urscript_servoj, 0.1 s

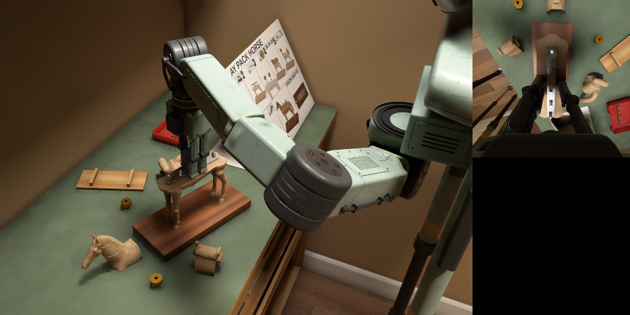R joints -78 112 74 112 63 95 72, 626 113 172, 0 0 -100, 93 -37 0, 28. Torso joints 607. Base. Camera 228 809 792, 31 -74 -60, -91 -41 2
servoj([-1.3536, 1.9616, 1.2978, 1.9617, 1.1013, 1.6571, 1.2644])
rq_move(196)
set_torso([0.607])
set_base([0.000, 0.000, 0.0000])

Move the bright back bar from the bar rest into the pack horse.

servoj([-1.3567, 1.9819, 1.2487, 1.9168, 1.0682, 1.7074, 1.0798])
set_base([0.000, 0.000, 0.0001])
